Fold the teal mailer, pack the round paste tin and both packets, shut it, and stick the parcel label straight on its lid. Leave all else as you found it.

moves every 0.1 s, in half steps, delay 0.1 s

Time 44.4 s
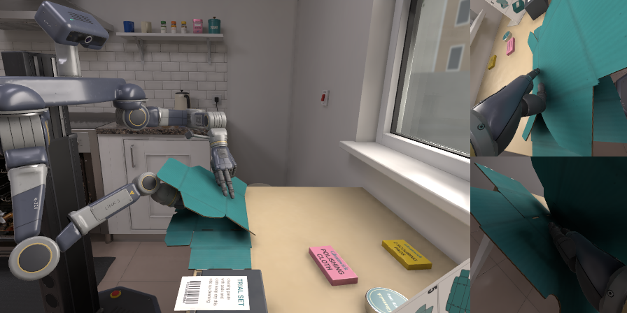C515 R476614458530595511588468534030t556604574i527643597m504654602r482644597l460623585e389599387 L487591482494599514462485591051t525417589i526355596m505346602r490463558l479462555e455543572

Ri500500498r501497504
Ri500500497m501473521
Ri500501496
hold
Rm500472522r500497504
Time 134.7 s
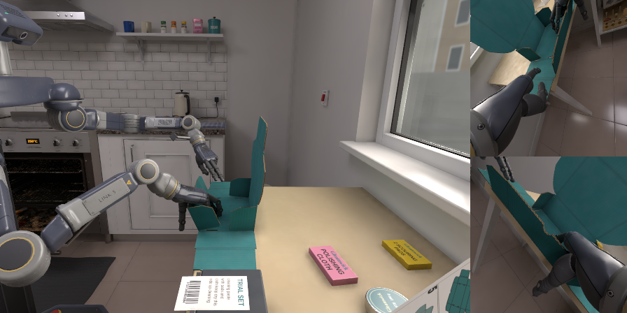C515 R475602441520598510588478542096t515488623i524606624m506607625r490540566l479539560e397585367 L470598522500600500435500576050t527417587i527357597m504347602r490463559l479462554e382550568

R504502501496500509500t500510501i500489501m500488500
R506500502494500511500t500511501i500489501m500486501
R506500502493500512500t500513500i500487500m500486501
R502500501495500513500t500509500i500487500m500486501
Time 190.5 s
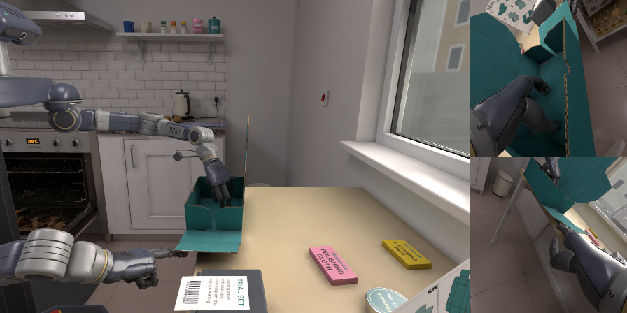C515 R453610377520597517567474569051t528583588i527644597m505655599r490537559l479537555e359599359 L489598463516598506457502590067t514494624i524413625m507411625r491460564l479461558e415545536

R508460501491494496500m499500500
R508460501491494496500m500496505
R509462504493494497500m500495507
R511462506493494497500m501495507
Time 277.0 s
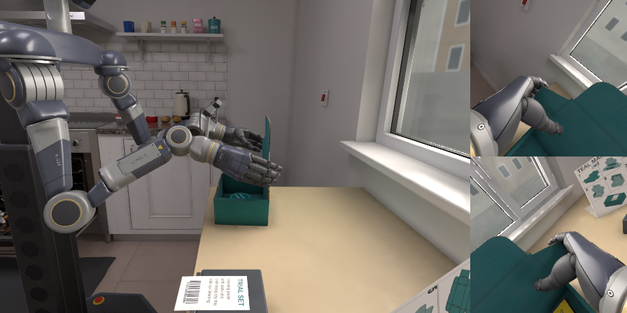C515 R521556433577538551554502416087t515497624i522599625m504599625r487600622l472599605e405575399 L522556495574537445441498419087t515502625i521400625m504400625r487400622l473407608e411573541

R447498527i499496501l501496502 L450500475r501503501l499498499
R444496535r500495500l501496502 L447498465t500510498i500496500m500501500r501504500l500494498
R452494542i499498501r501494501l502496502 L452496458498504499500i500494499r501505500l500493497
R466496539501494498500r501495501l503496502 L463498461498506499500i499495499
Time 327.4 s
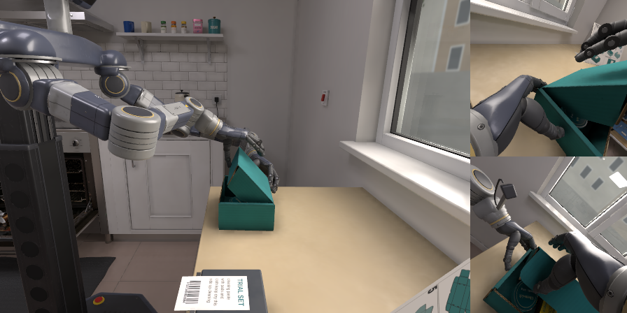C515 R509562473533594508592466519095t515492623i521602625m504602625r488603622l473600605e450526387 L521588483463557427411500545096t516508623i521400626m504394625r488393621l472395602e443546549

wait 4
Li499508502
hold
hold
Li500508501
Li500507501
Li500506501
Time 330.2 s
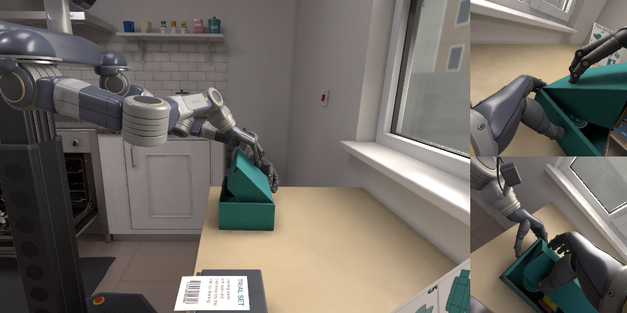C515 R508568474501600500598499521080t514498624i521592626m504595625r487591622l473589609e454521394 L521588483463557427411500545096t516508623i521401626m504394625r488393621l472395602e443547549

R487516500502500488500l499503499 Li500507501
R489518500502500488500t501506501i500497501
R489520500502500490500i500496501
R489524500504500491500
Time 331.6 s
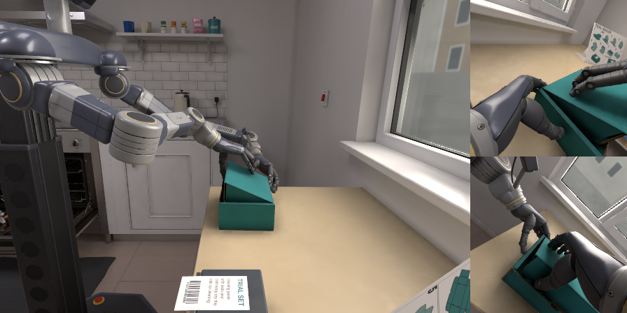C515 R504576474521598504596479520079t515500625i520594626m504594625r487591622l473590609e450529389 L521588483463557427411500545096t516508622i521401626m504394625r488393621l472395602e443546549

hold
Li501508502
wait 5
Rt497505501i502496501m500499500 Li500507501
hold
hold
Lt500499501
Li500508502
hold
hold
hold
Li499508501
Li499507501
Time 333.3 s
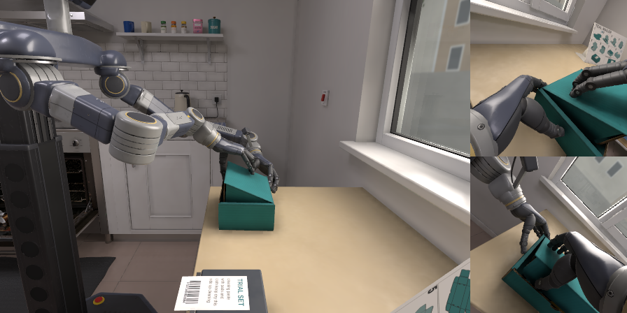C515 R504576474520598504596479520078t514500625i521593626m504594625r487591622l473591609e450529389 L521588483463557427411500545095t516508623i520401626m504394625r488393621l472395602e443546549

hold
hold
hold
Li500508502
Li501508502
hold
hold
hold
Li500507501
hold
hold
hold
hold
Li500508502
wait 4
Li500507501
hold
hold
hold
Lt501500500
Li500508502
hold
hold
hold
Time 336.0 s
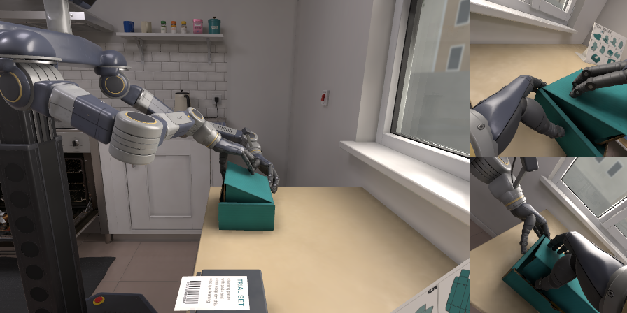C515 R504576474520598504596479520078t514500625i521593626m504594625r487591622l473591609e450529389 L521588483463557427411500545096t516508623i521401626m504394625r488393621l472395602e443546549

hold
Li501507501
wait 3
Li500507502
Li500508502
hold
Li500508501
Li500507501
hold
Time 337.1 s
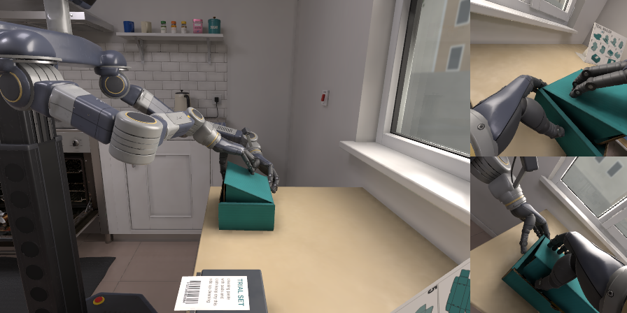C515 R504576474520598504596479520078t514500625i521593626m504594625r487591622l473591609e450529389 L521588483463557427411500545096t516508623i521401626m504394625r488393621l472395602e443546549

hold
hold
Li500508502
hold
hold
hold
Li500507501
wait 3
Rt499505500i501496500
R498504499t499504500i500497500
R496502499496498516500t500501500i500499500l500501500 Li500508502
R492500499493496529500t500499500i500501500m500501500r500501500
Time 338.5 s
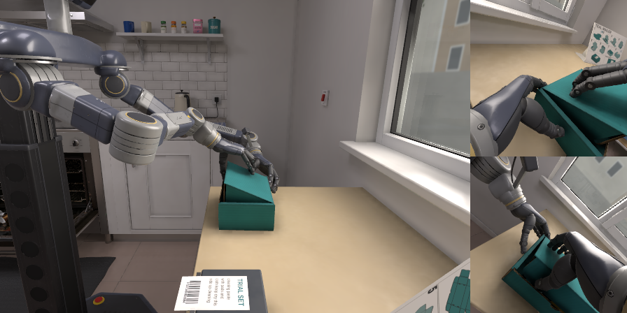C515 R503576474517599504596483521080t514499625i521594625m504595625r487591622l473591609e450528389 L521588483463557427411500545096t516508623i521401626m504394625r488393621l472395602e443546549

R490502498492498533500t500498500i500502500m500502500r500502500l500502499 Lt501499500
R487504500493498529500t499498501i500503501m500502501r500504500l500503499
R489506500494498521500t499497500i500501501m500503500r500505500l500504498 Li500505501
R490508498497500514500t500499500i500503500m500502500 Li500503500
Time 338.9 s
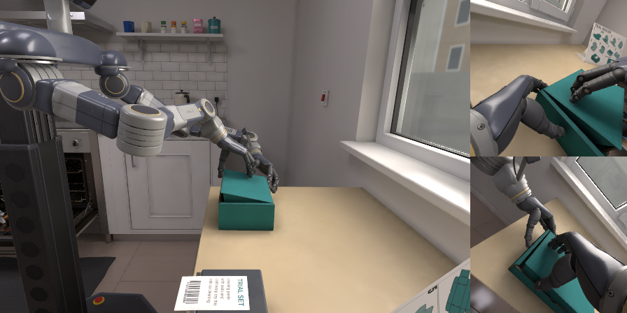C515 R501576474498600500598502522086t514496625i521597626m504598626r487594622l473594607e452525392 L521588483463557427411500545094t517508623i521404627m504394625r488393621l472395602e443547549

R492512499499500508500 Li499502500
R494514500i500502500 Li499501500
R494514500500500500500
R494516500499500497500m501499501e500500500
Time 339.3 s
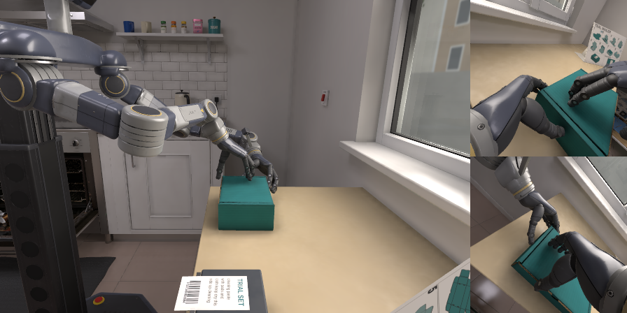C515 R500578474494600499597506522089t514496625i521600626m504601625r487596622l473592608e452526393 L521588483463557427411500546094t517508623i520404626m504394625r488393621l472395602e442547549

R494512500501500498500 Li500501500
Rm501498501
hold
Rm501497501 Li500502501
Li500501500
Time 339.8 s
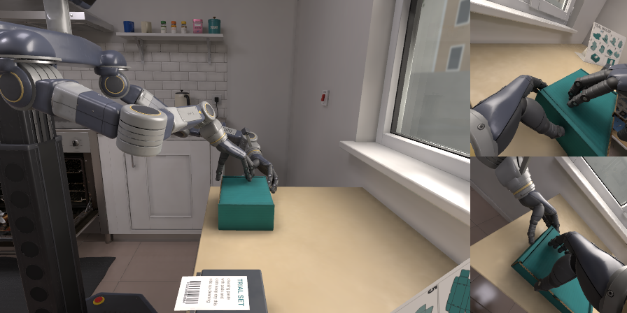C515 R500579474497600499598504522089t514496625i521599626m504601625r487596622l473592608e452526392 L520589483463557427411500546094t517507623i520403626m504394625r488393621l472395602e443547549

Rm501497502
hold
Rm501496502
hold
Li501501501
Li501502501
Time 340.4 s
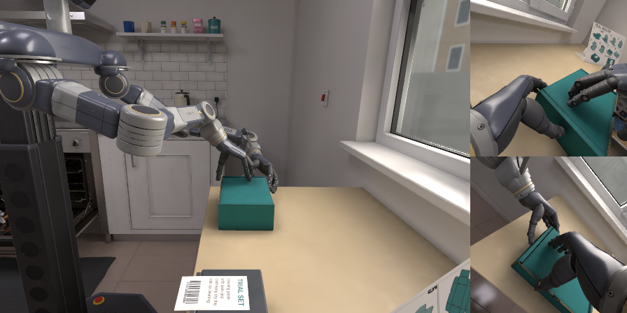C515 R500579474497600499598503522089t514496625i521599626m504601626r487596622l473592608e452526392 L520589483462557427411500546094t517507623i520403626m504394625r488393621l472395602e443546549

Rm501496501 Li501503501
Li500502500
Lt499500500i500501500
Rm502495501
hold
Li500501500
Lt499503501i500501500
Rm501495501 Lt499504500
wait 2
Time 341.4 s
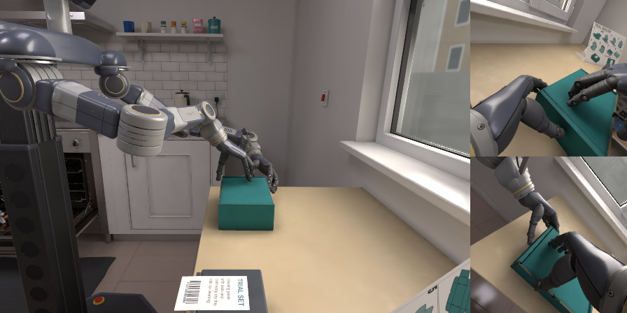C515 R500579474497600499598503522089t514496625i521599626m505600625r487596622l473593608e452526392 L520589483463557427411500546096t515511623i521403626m504394625r488393621l472395602e443547549

Lt500501500i500502501
hold
Li500501500
Rt500499500i500501499m500495501l499499501 Lt500499500i500501500m500501500r500502500l500501501
R493498502t501507499i500493499m500490500r501492500l499490501 L504500512t500491501i500497499m500509500r500510500l501507504
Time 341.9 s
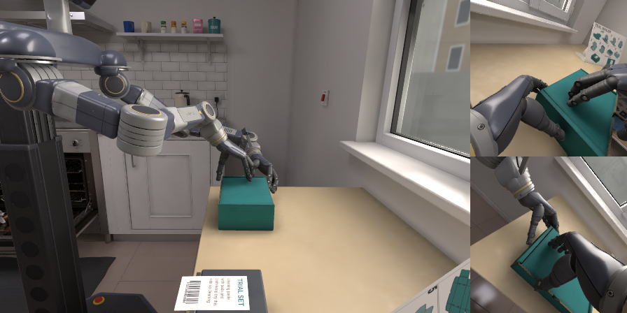C515 R500579474497600499598503522089t514496625i521599626m504600625r487596622l473593608e452526392 L521589483463557427411500546096t515512623i521403626m504394625r488394621l471395602e442547549

R494478500t501510500i500490500m500488500r501489500l499488501 L515498533t500488501i500496499m500512500r500513500l501509505
R493458497501498498500t501509500i500489500m500489500r500489500l500487500 L517488547t500485501i500496499m500512500r500513500l501508504
R490446492502500488500t500510500i500489500m500488500r500489500l500495500 L506474547t500487500m500512500r500513500l500510504e510474512
R485446488506500479500t500510500i500490500m500488500r500488500l500494500 L497464544t500487500i500499500m500512500r500513500l500511503
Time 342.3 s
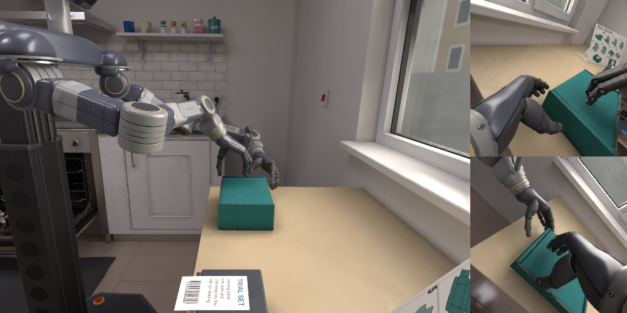C515 R499573474498600499597502523067t515505625i521588626m504588626r488585622l472578609e452524392 L524587490463557427411500546080t515498624i521399625m504407625r488408621l473405607e445544548

R485446484507500471500t500509500i500489500m500488500r500489500 L495462543t500486500m500512500r500512500l500511502
R486456474509500465500t500509500i500489500m499494500r500494499e482496457 L490446537t500489500m500512500r500507500l500512500
R489468462509500465500t500509500i500495500m499494500r500497499 L482418530t500496500i500505501m500500499r500494500l500496500
R491482450509500465500t500504500i500496500r500499500 L478416524507506494500t501484497i500514501m500502499r500494500l500495500
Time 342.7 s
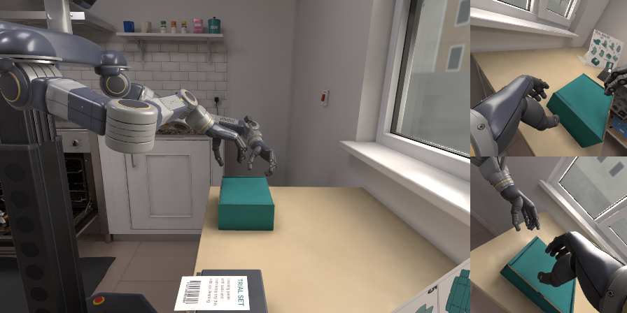C515 R498563469521598505595479522042t515517625i521574626m504575626r488573622l472574609e450522384 L523577499463557427411500546057t515483624i521399626m504422625r488421621l473420610e443540555

R493494444509500465500m500499500 L479436522518512487500t500498500i500507500m500504500r500505500l500502499
R494504442508500467500t500506498i500495499m500498499e445534441 L483452522523516483500i500507499m500504501r500505500l500509499
R496506443508500467500t500502500i500499500m501500500e441534441 L487456523524518481500i500507499m500503501r500505500e505456521
R496506443509502465500t500501500e430540446 L486456525525518479500i500509499r500504500l499502499e504454523
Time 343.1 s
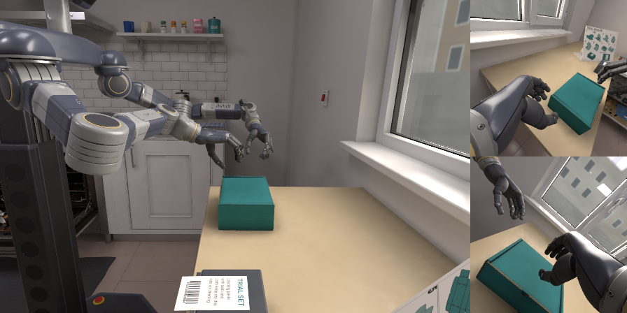C515 R497561458545589510586454519033t515523624i521570625m504571625r488572622l472574609e439528370 L519564505463570439416502554046t515479624i521411626m504424625r488421621l473421609e440535564

R495506445509502465500 L485456524525518479500i500511500l500502500
R495506445507500464500 L483456523526518482500t500495499i500502500m500502499
R498508444507500464500 L485456524526516482500t501480495i500508499m500506498
R498508444509500465500e408542472 L485456524525516479500t500501500i500504500m499500500
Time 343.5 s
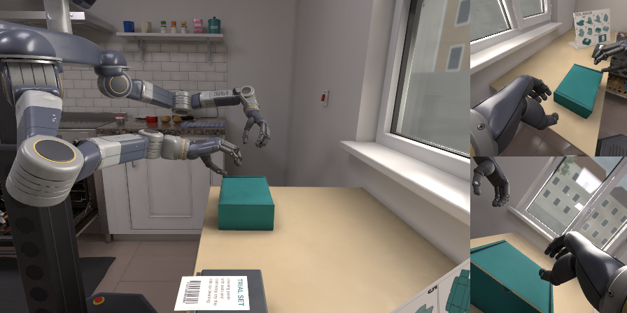C515 R497562446567573515571431515034t515523625i521571626m505572626r488572622l472574609e422537359 L517555511468585459424503565039t515477624i521420625m504426625r488425622l473423609e440525569

R498508444509500465500e413538482 L485458524525518479500t500498500i500506500m500501500
R498506444507500464500e421534489 L485458524524518481500t499512502i500501500m500497501
R498508444507500464500e438522494 L483458523524518481500
R498506461506500472500e465510497 L483458523526518482500
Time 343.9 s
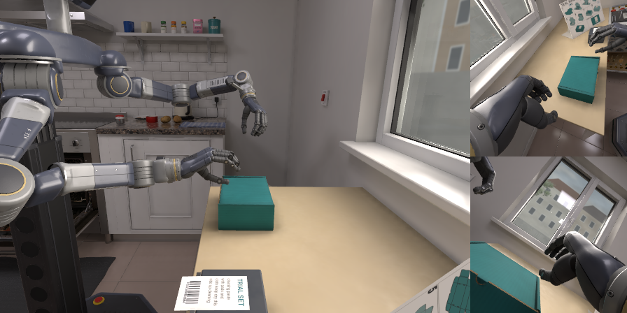C515 R498563433584552518551414511034t515523625i521571626m505572626r488572622l472574609e402546355 L514546518478595479433501574035t515477624i521426625m504427625r488425622l473423609e439517573

Re491504501 L485460524527516480500
L485460524525516479500
L482460525524518481500
L487468518518514487500
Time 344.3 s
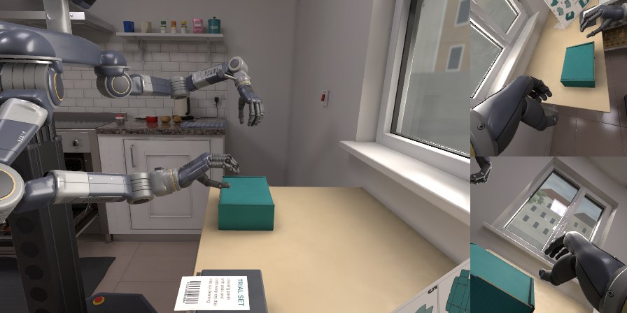C515 R498564430588544519543410509034t515523625i521571626m505572626r488572622l472574609e398547355 L512538524492600500443495582040t515480624i521425625m504426625r488425622l473423609e436509577

L493486506508506495500
Le499490502
L498500499
hold
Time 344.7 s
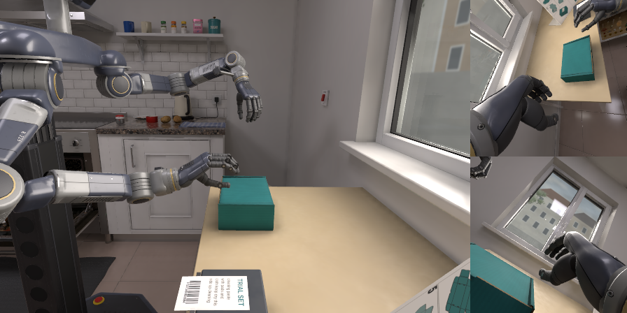C515 R498564430588544519543410509034t515523625i521571626m505572626r488572622l472574609e398547355 L511535526496600507447492584040t515481624i521425625m504426625r488425622l473423609e435505578

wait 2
R496498499
R497498497 L497496501
R497498497
hold
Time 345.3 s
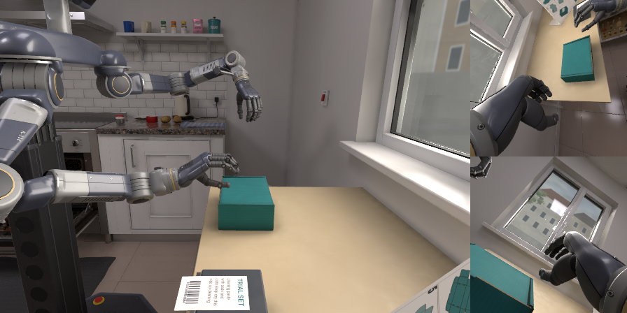C515 R498563430588544519543410509034t515523625i521571626m505572626r488572622l472574609e398547355 L511535526496600506447493584040t515481624i521425625m504426625r488425622l473423609e435505578

hold
hold
B499497499
B496488495
B492476489
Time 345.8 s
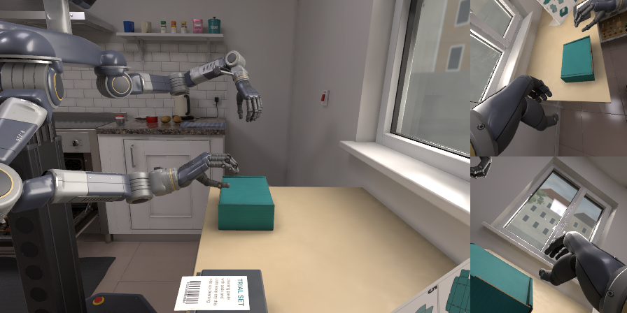C515 R497563429588544519543410509034t515523625i521571626m505572626r488572622l472574609e397547354 L511535525496600506447493584040t515481624i521425625m504426625r488425622l473423609e435505578

R495498490 B488464484
B484454479
L495496490501500498500 B482447476
B480443474
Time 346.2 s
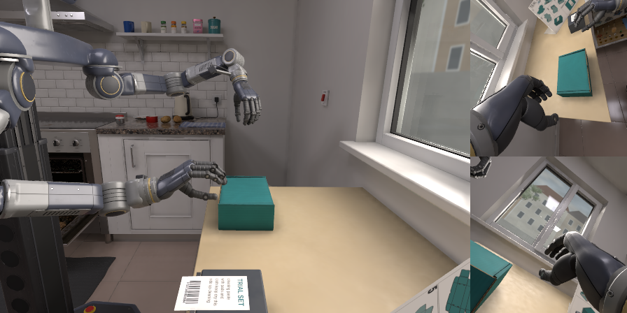C515 R488563404589544514543410507034t515523625i521571626m505572626r488572622l472574609e386547338 L507535500496600506452493587040t515481624i521425625m504426625r488425622l473423609e434504560

B480441473
B480441473
B481444475
B482449477
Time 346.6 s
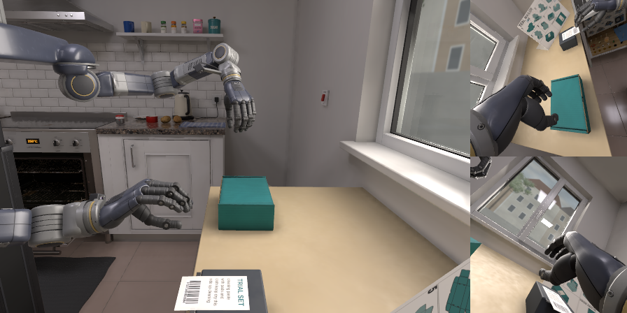C515 R473563369590544507544410503034t515523625i521571626m505572626r488572622l472574609e366547312 L499535463497600506459493591040t515481624i521425625m504426625r488425622l473423609e432505529

B485457480
B489466485
B493478490
B497490495
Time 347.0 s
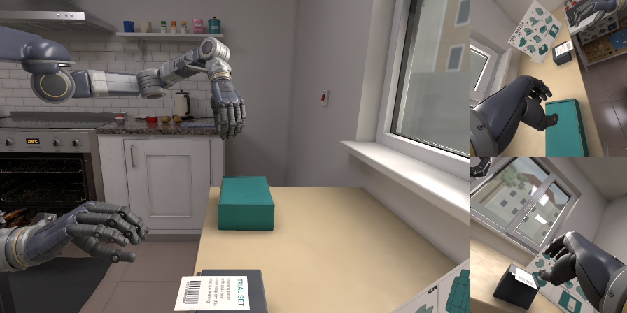C515 R460563346590544502544410500034t515523625i521571626m505572626r488572622l472574609e349547293 L491534438498600507464493593040t515481624i521425625m504426625r488425622l473423609e428505506

hold
hold
hold
hold
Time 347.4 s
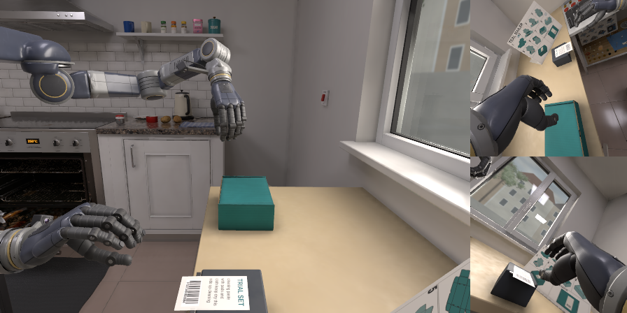C515 R460563346590544501544410501034t515523625i521571626m505572626r488572622l472574609e347547291 L492535438497600506464493593040t515481624i521425625m504426625r488425622l473423609e427505503

hold
hold
hold
hold
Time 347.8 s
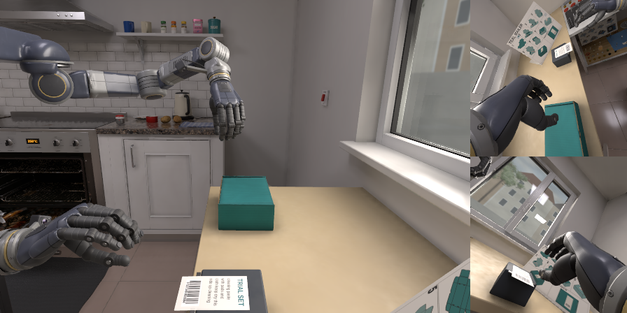C515 R459563345590544501544410500034t515523625i521571626m505572626r488572622l472574609e347547291 L491535437498600507464493593040t515481624i521425625m504426625r488425622l473423609e427505503

R502542501
R509584499
R530590499
R547572500
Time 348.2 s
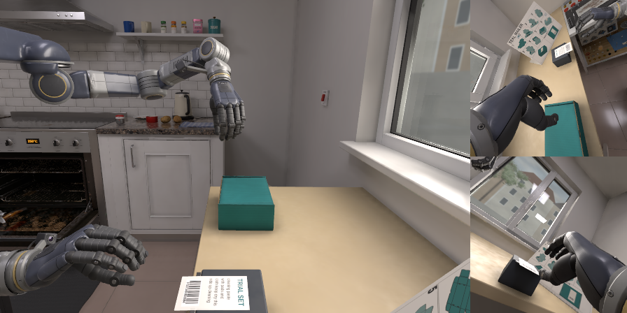C515 R462575345590544501544410501034t515523625i521571626m505572626r488572622l472574609e349550293 L491535437498600506464493593040t515481624i521425625m504426625r488425622l473423609e427505503

R533540502
hold
R496498499
hold
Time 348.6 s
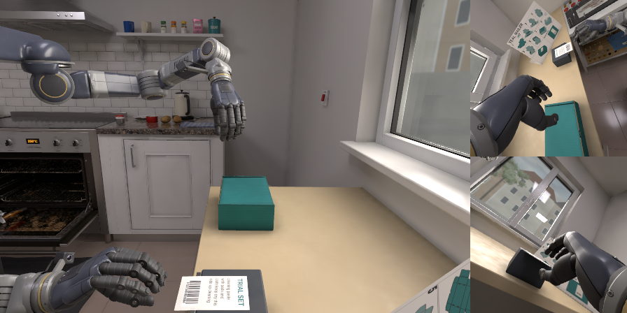C515 R468582345590544502544410500034t515523625i521571626m505572626r488572622l472574609e356553297 L492535437498600506464493593040t515481624i521425625m504426625r488425622l473423609e427505503

hold
hold
R500500500
hold
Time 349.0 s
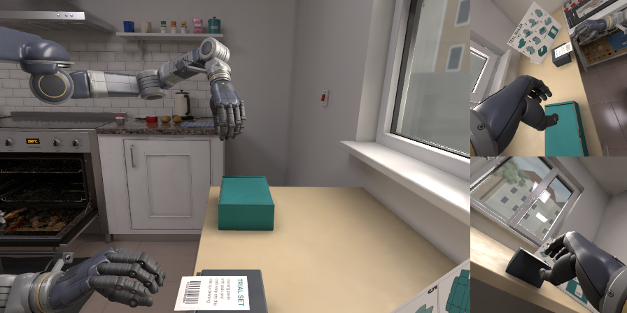C515 R468582345590544501544410501034t515523625i521571626m505572626r488572622l472574609e356553297 L491535437498600506464493593040t515481624i521425625m504426625r488425622l473423609e427505503

R498498499
hold
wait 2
R525504501t500505500i500494500m499495500r500495500l500495500
R549506499
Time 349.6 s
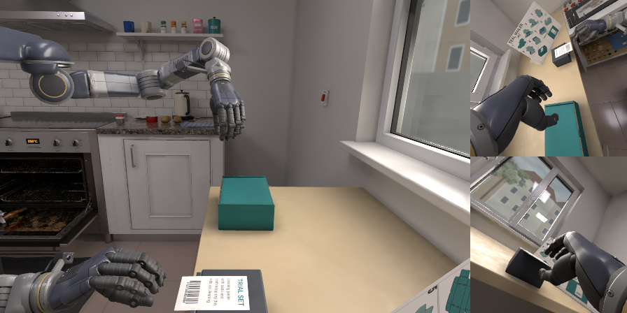C515 R468582345590544501544410500034t515523625i521571626m505572626r488572622l472574609e356553297 L491535437498600506464493593040t515481624i521425625m504426625r488425622l473423609e427505503

R544504502t500505500i500493500m500494500r500494500l500495500
R530500500t500505500i500493500m500494500r500494500l500495500
R523498502t500505500i500493500m500494500r500494500l500495500
R519496501t500504500i500493500m500494500r500494500l500495500
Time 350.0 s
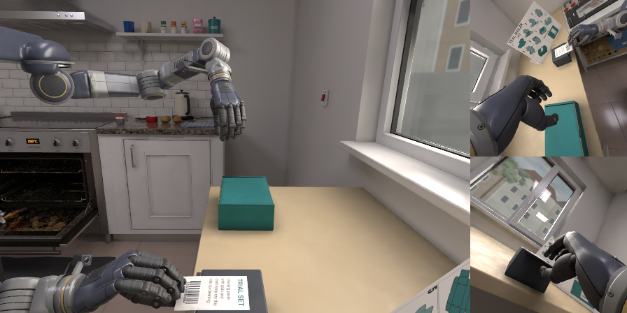C515 R477584344590544501544410501020t515529625i521563626m504565626r488565622l472568609e363554299 L492535437498600506464493593040t515481624i521425625m504426625r488425622l473423609e427505503

R511498500t500505500i500493500m500494500r500494500l500495500
Rt500505500i500493500m500494500r500494500l500495500
Rt500505500i500494499m500494500r500494500l501495500
Rt500505500m500494500r500494500l501495500
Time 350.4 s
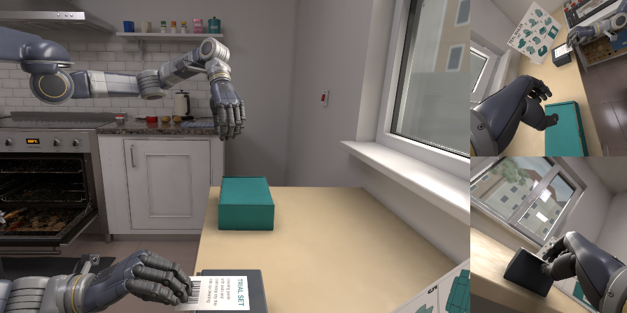C515 R480583345590544501544410501006t515534625i521555626m504557626r488557622l472561609e365554300 L491535437498600506464493593040t515481624i521425625m504426625r488425622l473423609e427505503

Rt500505500m500495500r500495500l500495500
Rt500504499i500496499m500499499r500493499l500491500
Rt501510496i500492497m500498497
Rt501516494i499489496m501496497r500497499
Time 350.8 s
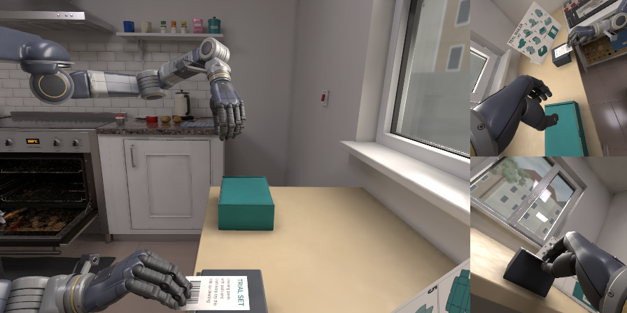C515 R480583345590544501544410501000t515537625i521553626m504553626r487551622l472554609e365554300 L491535437498600506464493593040t515481624i521425625m504426625r488425622l473423609e427505503

Rt501517493i499489496r501497499
Ri499489496m500496499r501496498
R498498499
R492482499i498488495
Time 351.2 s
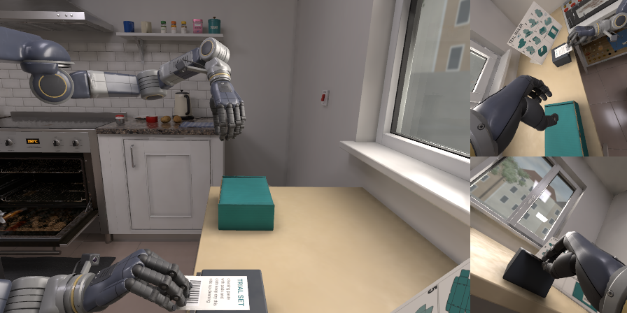C515 R480583344590543501543410501000t516539624i522551626m504552625r487550622l472549609e365554300 L491535437498600506464493593040t515481624i521425625m504426625r488425622l473423609e427505503

R485464499
R478444500
R478430500
R479420499
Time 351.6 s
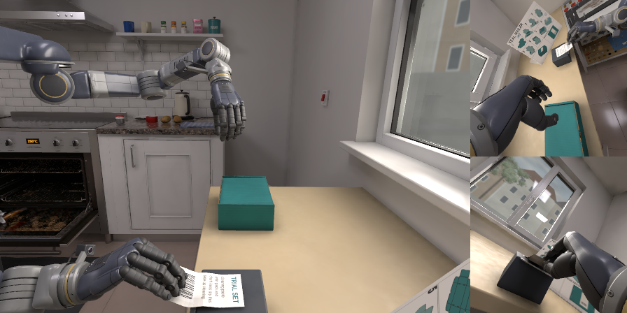C515 R478576344590544501544410501000t515540623i521550625m504552625r488546621l472549609e362553298 L491535437498600506464493593040t515481624i521425625m504426625r488425622l473423609e427505503

R483418504
R492442540e512500502
R502472575e539520527
R505488594499502497500e549534546
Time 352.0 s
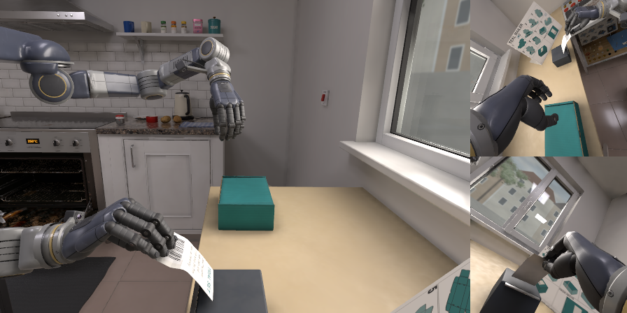C515 R475560350590544501544410501000t515540623i521550625m503552625r488546620l472549609e362552297 L491535437498600507464493593040t515481624i521425625m504426625r488425622l473423609e427505503

R505488594t503514495m501496498e551534553
R504490593501502498500e552530556
R504490593501502498500e554528561
R504488593e555522563
